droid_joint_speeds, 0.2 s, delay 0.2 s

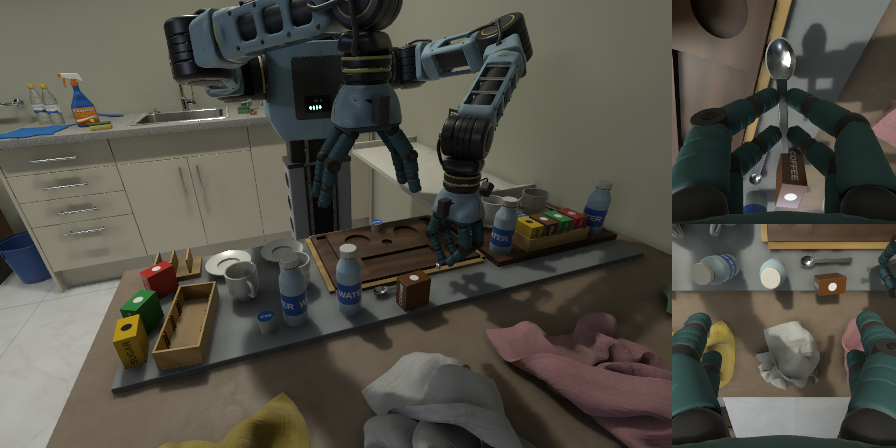R joints 102 16 -90 61 98 -98 -45, 571 -93 252, 0 0 -100, 0 100 0, 112, tips 19 -66 131, 19 66 131, -19 66 131, -19 -66 131. L joints 103 20 -124 81 -72 63 71, 525 102 68, 1 0 -100, 96 29 1, 3, tips 19 8 131, 19 -11 131, -19 -9 131, -19 10 131. Torso joints 684. Base. Camera 984 -259 420, -86 25 -45, 30 95 -4

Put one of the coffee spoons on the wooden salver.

[0.00, 0.00, 0.00, -0.01, 0.00, 0.00, -0.01, 0.00, 0.000, 0.000, 0.000, 0.000, 0.000, 0.000, 0.000, 0.000, 0.000, 0.000, 0.000, 0.000, 0.12, 0.35, -0.03, 0.64, -0.28, 0.02, -1.08, 0.99, 0.000, 0.000, 0.000, 0.000, 0.000, 0.000, 0.000, 0.000, 0.000, 0.000, 0.000, 0.000, 0.000, 0.000, 0.000, 0.00]
